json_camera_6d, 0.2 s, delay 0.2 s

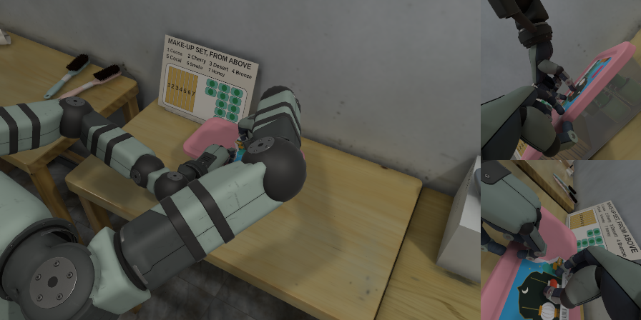R 23 -28 1017, 2 70 71, -55 -59 59, 12, tips 13 22 104, 13 56 104, 5 37 62, -8 34 55. L -29 17 995, 29 24 93, -43 90 -10, 7, tips 16 -25 91, 17 -51 92, 5 -38 53, -8 -36 47. Base. Camera 795, -1 -70 -71
{"right": {"position": [0.023, -0.028, 1.017], "rotation": [-0.833, 0.404, -0.378, -0.553, -0.586, 0.593], "gripper": 0.012, "thumb": [0.013, 0.022, 0.104], "index": [0.013, 0.056, 0.104], "middle": [0.005, 0.037, 0.062], "ring": [-0.008, 0.034, 0.055]}, "left": {"position": [-0.029, 0.017, 0.995], "rotation": [0.856, 0.365, -0.367, -0.425, 0.900, -0.098], "gripper": 0.007, "thumb": [0.016, -0.025, 0.091], "index": [0.017, -0.051, 0.092], "middle": [0.005, -0.038, 0.053], "ring": [-0.008, -0.036, 0.047]}, "base": [0.000, 0.000, 0.000]}

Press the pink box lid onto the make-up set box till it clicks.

{"right": {"position": [0.031, -0.044, 0.993], "rotation": [-0.834, 0.400, -0.380, -0.552, -0.584, 0.596], "gripper": 0.004, "thumb": [0.013, 0.022, 0.104], "index": [0.013, 0.057, 0.105], "middle": [0.006, 0.037, 0.062], "ring": [-0.008, 0.034, 0.055]}, "left": {"position": [-0.028, 0.017, 0.996], "rotation": [0.857, 0.363, -0.366, -0.424, 0.900, -0.099], "gripper": 0.000, "thumb": [0.019, -0.038, 0.085], "index": [0.018, -0.039, 0.085], "middle": [0.005, -0.038, 0.053], "ring": [-0.008, -0.036, 0.046]}, "base": [0.000, 0.000, 0.000]}
